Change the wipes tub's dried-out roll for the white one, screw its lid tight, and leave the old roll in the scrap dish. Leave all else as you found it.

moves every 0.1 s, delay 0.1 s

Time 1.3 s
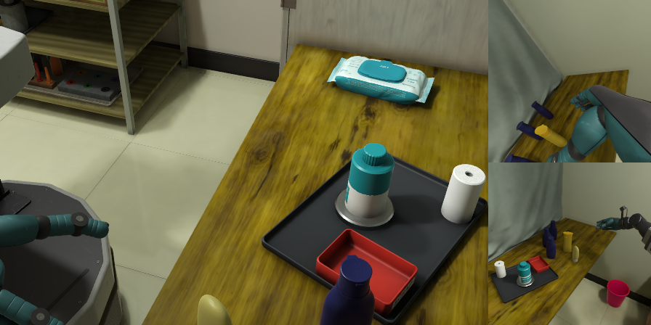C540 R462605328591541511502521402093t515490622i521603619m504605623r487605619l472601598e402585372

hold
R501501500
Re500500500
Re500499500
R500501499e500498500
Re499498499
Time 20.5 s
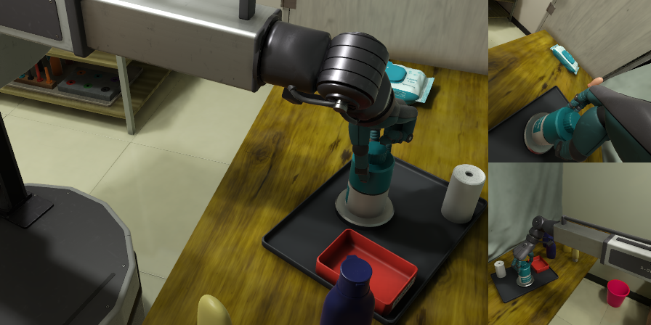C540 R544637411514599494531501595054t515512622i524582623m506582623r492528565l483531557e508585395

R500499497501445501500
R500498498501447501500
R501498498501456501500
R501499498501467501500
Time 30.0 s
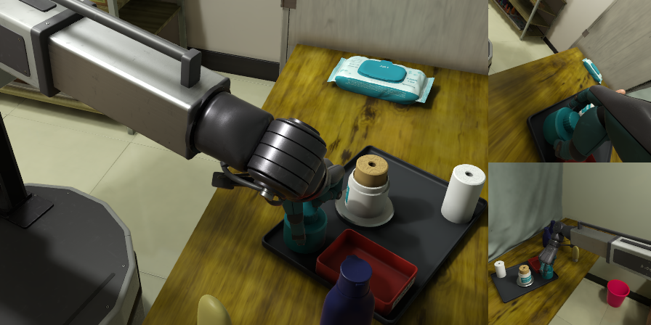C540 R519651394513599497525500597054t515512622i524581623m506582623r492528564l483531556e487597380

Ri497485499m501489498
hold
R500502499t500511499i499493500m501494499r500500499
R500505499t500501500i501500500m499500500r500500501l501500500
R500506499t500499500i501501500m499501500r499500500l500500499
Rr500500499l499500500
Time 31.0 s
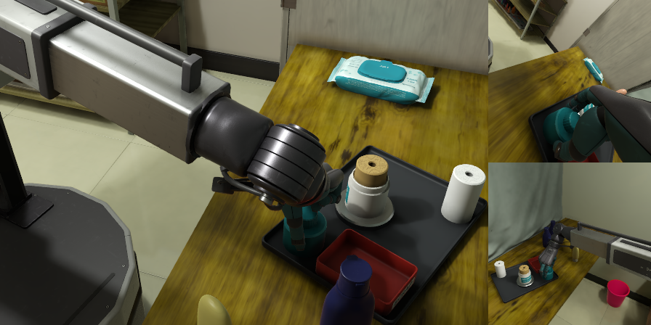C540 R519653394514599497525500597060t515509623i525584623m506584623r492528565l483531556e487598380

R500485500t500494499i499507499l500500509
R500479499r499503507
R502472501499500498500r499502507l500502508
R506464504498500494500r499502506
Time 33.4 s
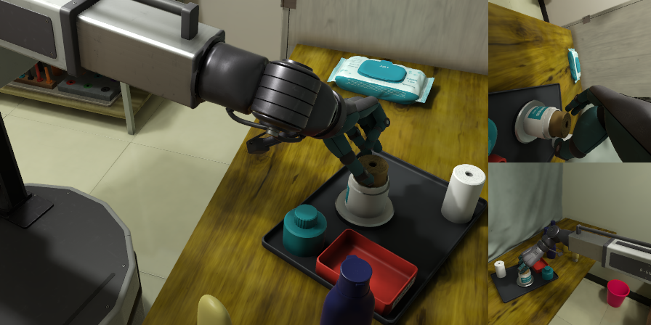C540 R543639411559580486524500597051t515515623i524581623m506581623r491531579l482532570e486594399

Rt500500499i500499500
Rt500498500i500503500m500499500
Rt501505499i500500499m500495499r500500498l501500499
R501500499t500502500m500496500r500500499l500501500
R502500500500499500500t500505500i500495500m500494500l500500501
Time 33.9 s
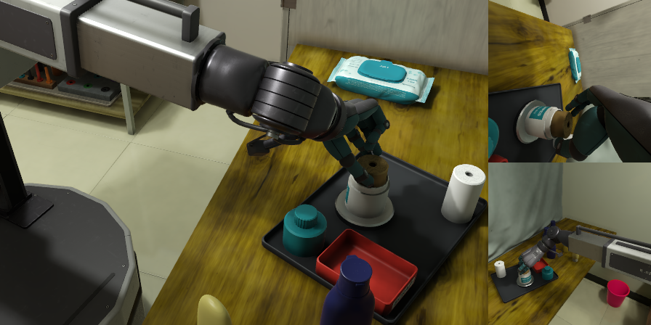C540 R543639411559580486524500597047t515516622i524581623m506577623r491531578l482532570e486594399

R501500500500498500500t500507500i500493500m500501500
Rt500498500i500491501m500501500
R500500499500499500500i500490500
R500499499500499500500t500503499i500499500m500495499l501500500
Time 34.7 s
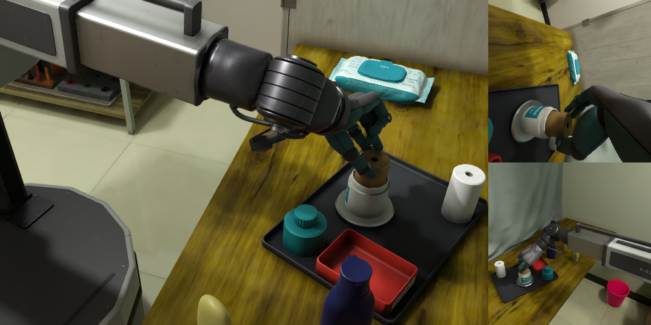C540 R543634411559580487521500598039t516519622i524574623m506573623r492530575l482531567e487587399

R500459499i499488498m500489497r500499496l502500496
R500461497r500499496
R498470489500502500500t501517496i499490498r500499496l501499496
R497481480500504500500
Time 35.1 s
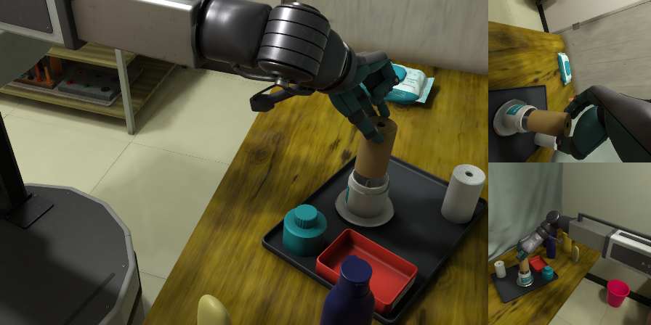C540 R543617410559580487521500598037t515520622i524572623m507571623r492529572l484531563e487574398

R495494467500506500500r500499496l500500497
R493502457500508500500r500499496l500500498
R492505451500509500500t501515497i499493499m499493498r500499496l500500498
R492507451500509500500t501513497i499494499m499494498r500500496l500500498
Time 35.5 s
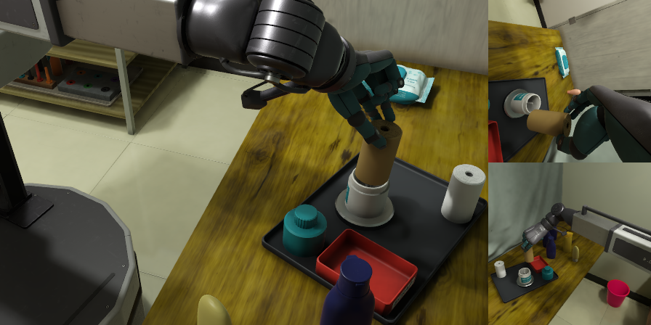C540 R541615395557580481531500595036t515520622i524571623m507571622r492528568l483530559e483573386

R494513458500507500500t501512498m499494499l500501498
R495521468500506500500
R497531481r500501497
R499538492t501513497i499493499
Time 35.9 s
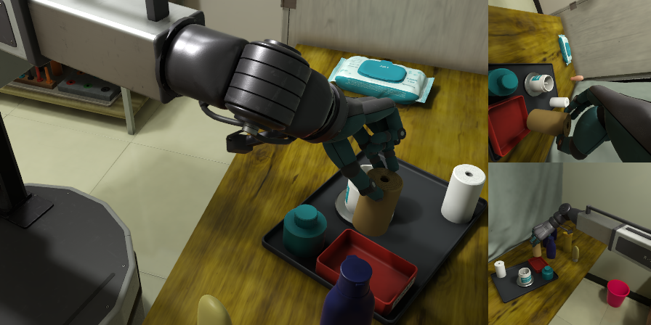C540 R538622378555580476540500592037t515519622i524572623m506571623r492528565l483531556e481581376

R500536497499501500500t501515497i499492499m500493498
R499529499t501517496i499491499l501500501
R499521500m500492498
R500516500t501514497i499492499m500493498
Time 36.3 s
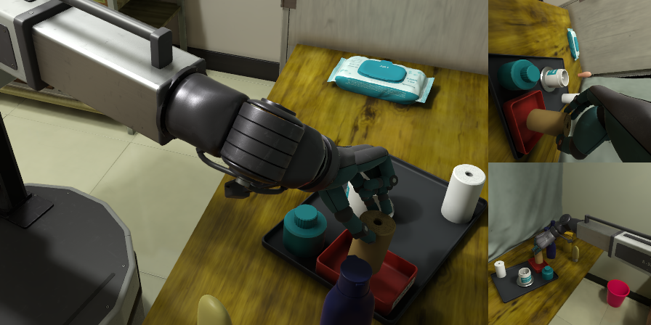C540 R538636377555580475541500591036t515520622i524572623m506571623r492529564l483531556e480592376

R500509500t501512497i499493499m500494498
hold
R500500499
hold
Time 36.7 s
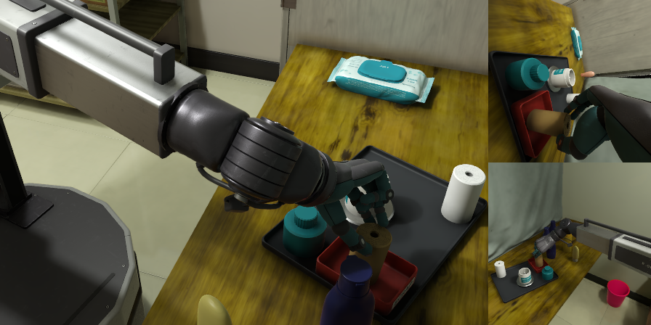C540 R538640377555580475541500591037t515520622i524572623m506571623r492529564l483531556e481594376

Rt501509498i499495499m500496498
R500502500t500503500i500498500m500499500r500500499
R500504500t500499500i500501500m500501500r500500499l500500499
R500504499r499500500l499500500
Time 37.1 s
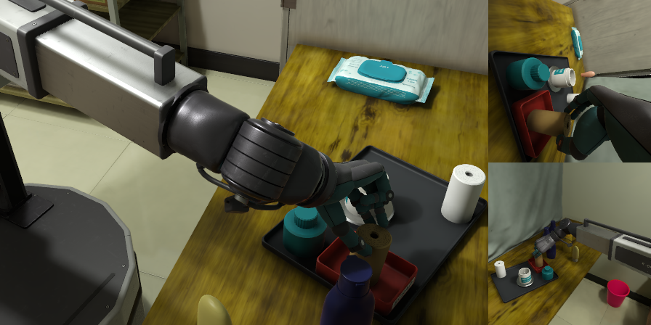C540 R538641377555580475541500591039t515518622i524573623m506572623r492529564l483531556e481595376

R500501499i500501500m500501500r499500500l500500501
Rt500499500i500501500m500501500r500500501l500500501
Rt500498500i500503500m500503500r501500500l501500500
Rt500494500i500508500m500509500r500500503l500500502
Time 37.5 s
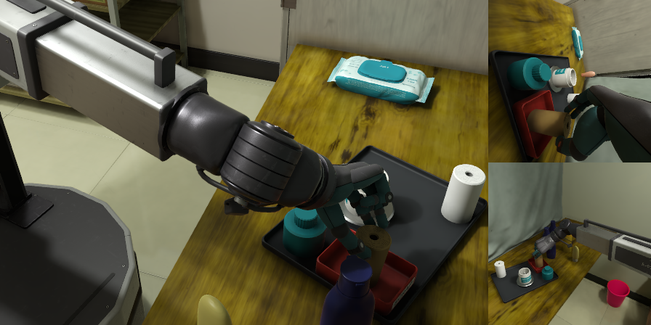C540 R538641377555580475541500591042t515517622i524575623m506574623r492529565l483531556e481595376

Rt500491500i500510500m500513500r499501506l500499506
R500494500t500490500i500511500m500513500l500500510
R500487500i500508500l500501510
R500479499r500500505
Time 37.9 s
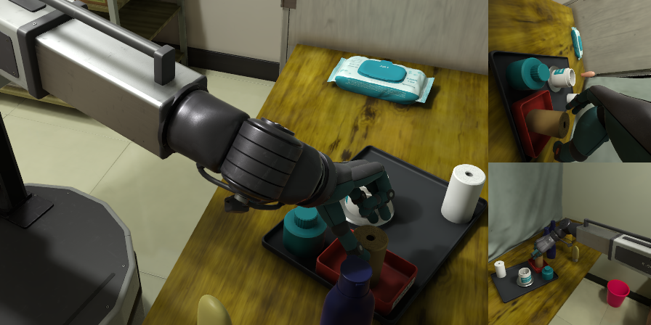C540 R538638377555580475541500591066t515507622i524587623m506588623r492530571l482531564e481593376

R501474500t500499500r500500505l500501506
R506473504501499500500m501501500r500501504
R513478509501498500500
R524488516500496500500r500501501l500501502
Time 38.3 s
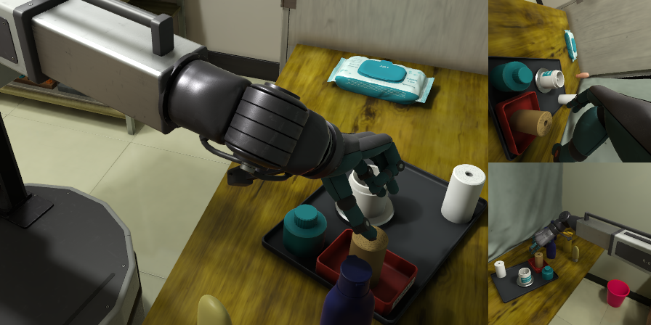C540 R541627379555580476540500592068t514506622i524589623m506589623r492531577l482531570e483584377

R533497524500495500500
R539502529500494500500
R542503531500493500500
R543503532500493499500
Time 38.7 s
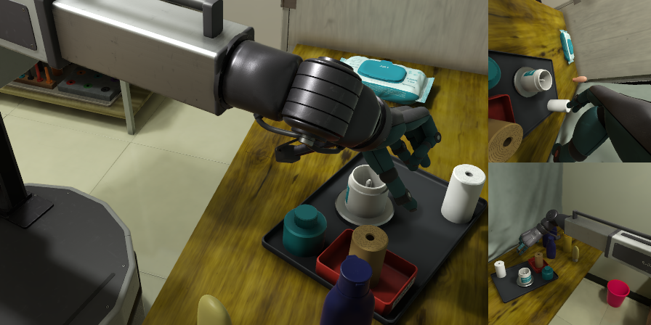C540 R557627392557580481531501595068t514506622i524589623m507589623r492531578l481532571e500583384

R543503531500493499500
R541504530501493499500
R537506527501494500500l501500500
R527509520
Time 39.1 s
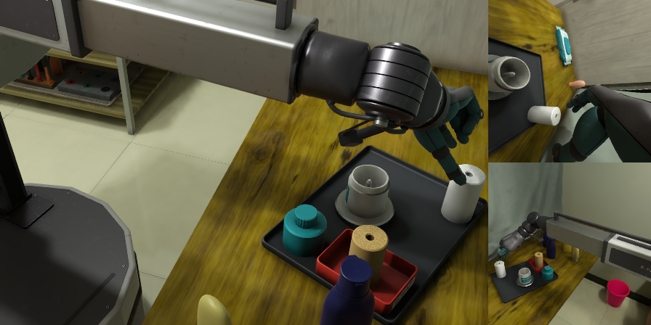C540 R574629405558580487522500598068t514506622i524589623m507589623r492531578l481532571e518585392

R517511512
R507507505
hold
hold
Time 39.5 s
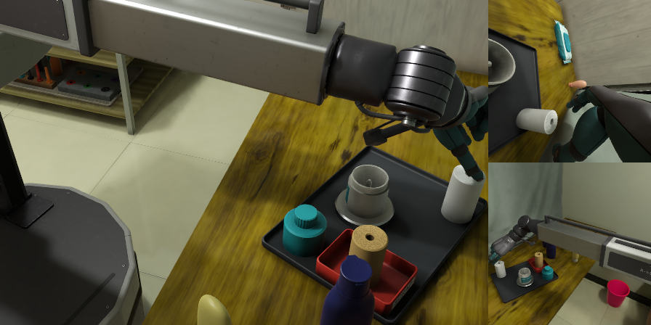C540 R579632409558580487521500598068t514506622i524589623m507589623r492531578l482532570e522588395

R500499499
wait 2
R499506499t501504500i499499500m500497500
R499512499t501505500i499495500m500495500
R500518499i500496500
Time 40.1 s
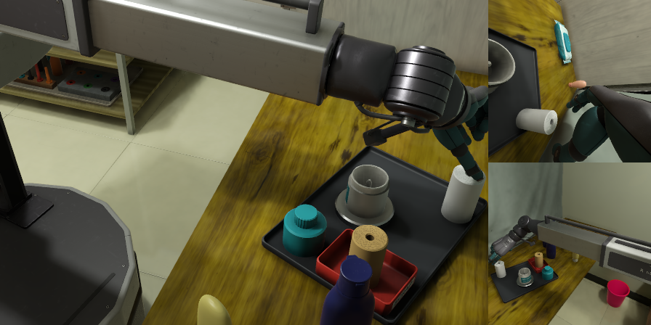C540 R579634409558580487521500598066t515507622i524588623m507588623r492531578l482532570e522590395

R500521499t500503500i500496500m500495500
R500518499i500496500m500495500
R499511499t500502500i500496500
R499505499t500502500
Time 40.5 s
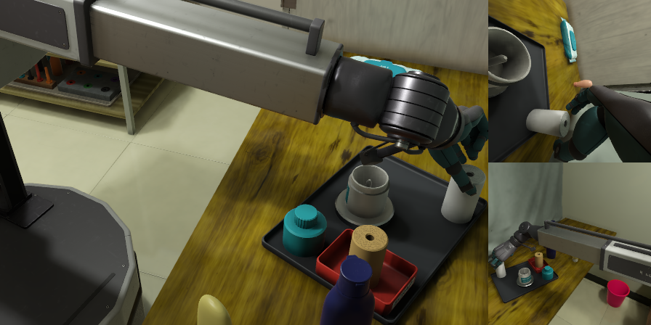C540 R579642409559580487521500598056t515511622i524582623m507582623r492531578l482532570e522597395

Rt500503500
Rt500502500i500499500m500498500
R500500500t500507499i500496500m500495499r500499498l501500498
Rt500501500i500499500m499500500r499500500l500501500
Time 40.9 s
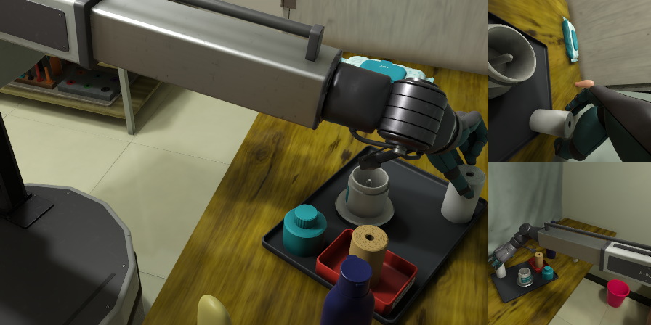C540 R579643409559580487521500598051t515514622i524580623m507580623r492531578l482532570e522597395

Rm500501500
Ri500502500r500500501
Rl501500501
R500499500
hold
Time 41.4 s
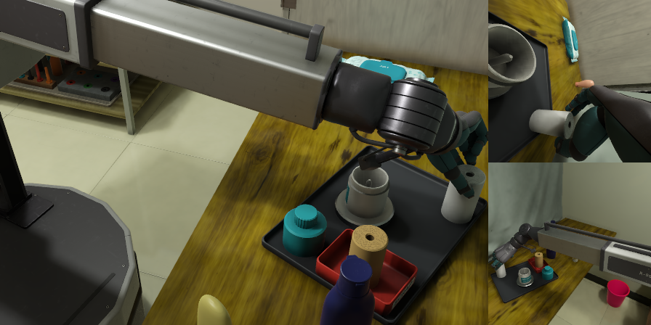C540 R579643409558580487521500598050t515515622i524580623m506580623r491531578l482532570e522597395

hold
R500500499
R500500499500499500500t500504500i500497500m500497500
Rt500507500i500493500m500493500
R500499499500499500500t500510500i500490500m500490500
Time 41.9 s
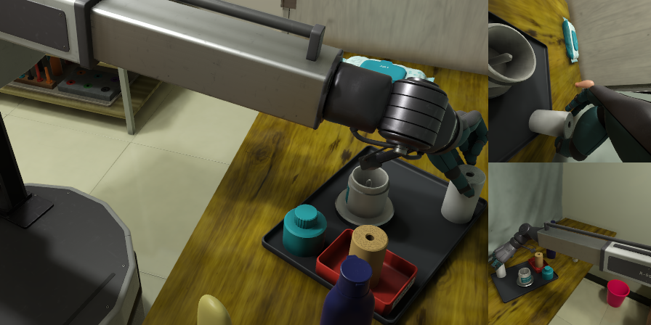C540 R579643409559580488520500598044t515518622i524577623m506577623r492531579l482532571e523597395

R499499499500498500500t500498500i500489500
Rt500502499i500499500m500499499r500500499
R500500499500499500500t501511497i499498499m500498498r500499497l501500498
R500495499500499500500t501520495i499497499m500497498r500499496l501499496
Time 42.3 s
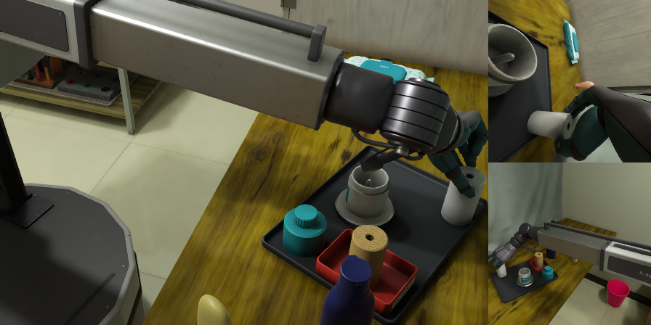C540 R579643409559580489518500598042t515517622i524574623m507575623r492531578l482532570e523597394

R500486499i499494499m499493498r500499496l502499496
R496474500i499490499m499490498r500499496l502499496
R491462500t501515497i499489499r500499496l502500496
R482456501r500499496l501499496
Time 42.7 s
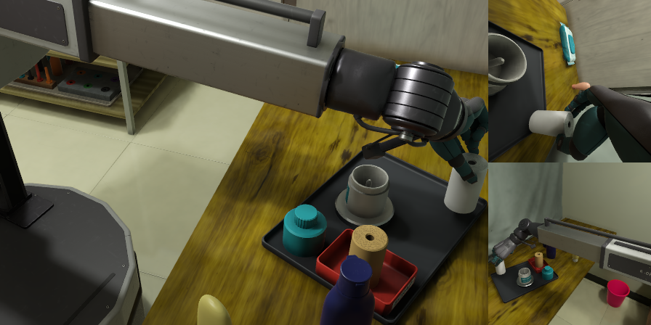C540 R577632409559580489518500598040t516519621i524574623m506575623r492530574l484531564e521588395

R473459501t501516497r500499496l501499496
R465470502500501500500i499491499r500499496l500499496
R458485502500502500500
R454496503501503500500r500499496l500500498
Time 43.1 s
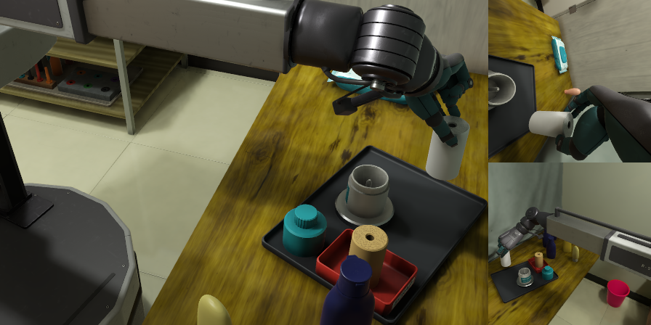C540 R563620410559580488520501598040t516519622i524574623m506574623r492528569l484530560e507577397

R453501503501503500500r500499496l500501498
R459503502500503500500
R469502501
R482501500t500517496r500501498
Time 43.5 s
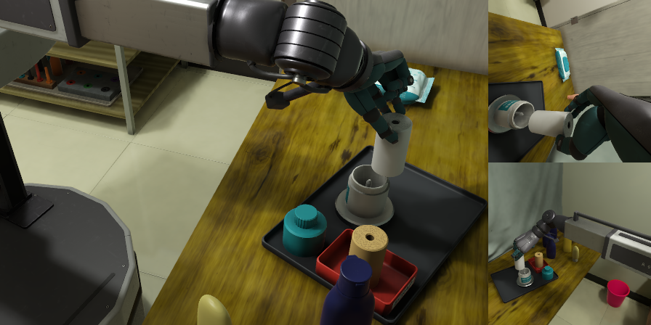C540 R545620411559580486524500597040t516519622i524574623m506574623r492528566l483531557e489578400

R493501500
hold
Rr500501498
R500499499
hold
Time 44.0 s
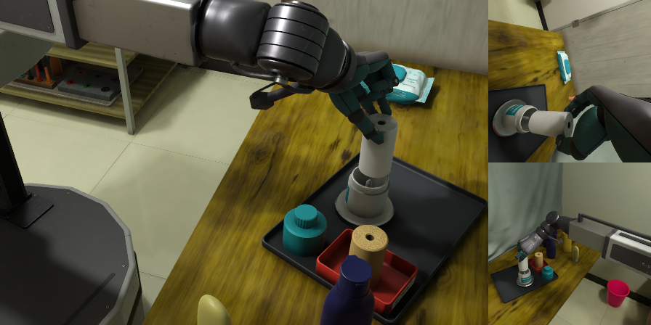C540 R543621411558580486523500597040t515519622i524574623m506574623r492529565l483531557e487578400

R500499499500501500500
hold
hold
R499504499501500501500
R499509499502500502500
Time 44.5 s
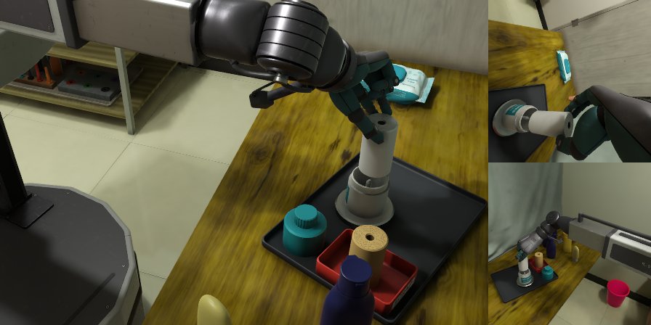C540 R543621411558580485524500597040t515519622i524574623m506574623r492529565l483531557e487578400

R499512499502500502500
R500512499
R500513499
R500515499
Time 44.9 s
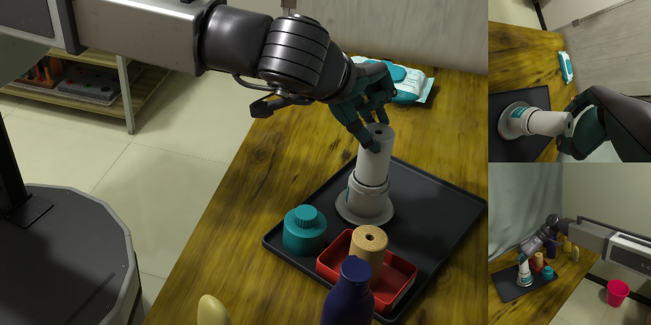C540 R543626411556582487524499597040t515519622i524574623m506574623r492529565l483531557e488583399

R500520499
R500524500
R499522500
R499518499
